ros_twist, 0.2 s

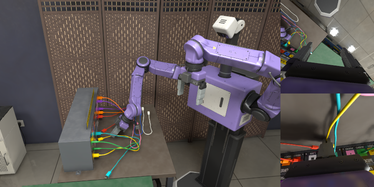R 574 -332 19, 54 -28 -79, 45 89 0, 3. L 417 75 409, 0 0 -100, 0 100 0, 94. Camera 1051 575 821, -53 -71 -46, -81 59 1

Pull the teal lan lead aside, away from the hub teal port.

right_twist: {linear: {x: -0.057, y: -0.004, z: 0.004}, angular: {x: 0.00, y: 0.00, z: -0.22}}
right_gripper: {position: 0.000}
left_twist: {linear: {x: 0.000, y: 0.000, z: 0.000}, angular: {x: 0.00, y: 0.00, z: 0.00}}
left_gripper: {position: 0.094}
